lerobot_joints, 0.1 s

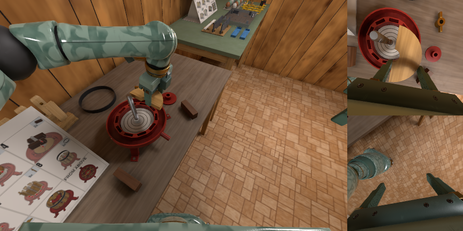R joints 120 80 -85 122 -126 139 127, 365 -371 323, 1 1 -100, 70 -71 0, 110. L joints 104 17 -98 89 121 -110 -13, 521 75 183, 11 17 -98, 86 -51 1, 66. Torso joints 299. Base. Camera 156 1 546, 60 1 -80, 1 -100 0
{"right_j1.pos": 119.6, "right_j2.pos": 79.8, "right_j3.pos": -85.3, "right_j4.pos": 122.0, "right_j5.pos": -126.2, "right_j6.pos": 139.0, "right_j7.pos": 127.2, "right_grip.pos": 100, "left_j1.pos": 103.6, "left_j2.pos": 16.6, "left_j3.pos": -98.3, "left_j4.pos": 89.2, "left_j5.pos": 121.5, "left_j6.pos": -110.4, "left_j7.pos": -12.6, "left_grip.pos": 60, "t1.pos": 298.7, "forward.pos": 0.0, "left.pos": 0.0, "turn_left.pos": 0.0}

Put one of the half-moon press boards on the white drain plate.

{"right_j1.pos": 119.6, "right_j2.pos": 79.8, "right_j3.pos": -85.3, "right_j4.pos": 122.0, "right_j5.pos": -126.2, "right_j6.pos": 139.0, "right_j7.pos": 127.3, "right_grip.pos": 100, "left_j1.pos": 98.1, "left_j2.pos": 18.4, "left_j3.pos": -99.2, "left_j4.pos": 90.3, "left_j5.pos": 114.0, "left_j6.pos": -106.6, "left_j7.pos": -13.9, "left_grip.pos": 51, "t1.pos": 298.7, "forward.pos": 0.2, "left.pos": 0.2, "turn_left.pos": 0.0}
